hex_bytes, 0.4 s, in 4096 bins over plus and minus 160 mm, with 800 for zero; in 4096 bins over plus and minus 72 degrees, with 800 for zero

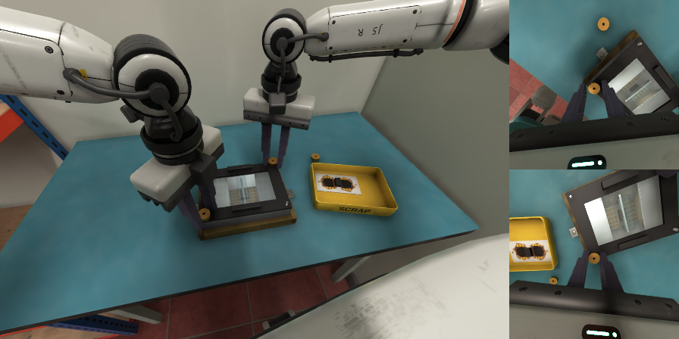R 46 334 343, 0 100 0, -95 0 30, 24. L -99 334 194, 0 100 0, 44 0 90, 34. Base. Camera 405, 0 73 68, 100 0 0

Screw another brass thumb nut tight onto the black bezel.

8028038017FE807B3CE398008008007FE8005BDDC7800800800
